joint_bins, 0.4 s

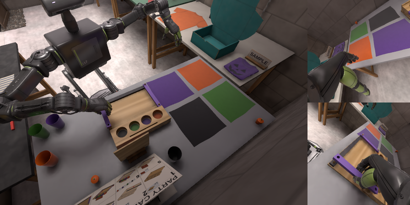R joints 90 57 -79 105 113 -70 -34, 439 -168 82, 0 -1 -100, 17 99 -1, 16, tips 17 32 124, 21 64 126, 4 62 125, -12 60 121, -28 60 109. L joints 90 99 -61 113 89 -82 20, 367 473 164, 0 -1 -100, -100 -9 0, 96, tips 15 12 123, 21 -106 124, 4 -106 125, -13 -107 122, -28 -104 102. Torso joints 239. Base. Camera 885 -260 725, -37 41 -83, 73 69 1

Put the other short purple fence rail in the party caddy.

127 127 128 128 127 129 129 2 127 128 128 128 128 128 128 128 128 128 128 128 128 128 128 128 128 128 128 128 128 128 255 128 128 128 128 128 128 128 128 128 128 128 128 128 128 128 128 128 128 128
